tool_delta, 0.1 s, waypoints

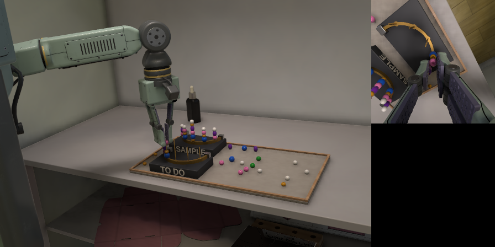R -80 338 927, 0 100 0, -88 0 -47, 12. Base. Camera 431, -3 32 95, 100 8 0

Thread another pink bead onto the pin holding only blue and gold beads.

R499500503500500500498 B500500500
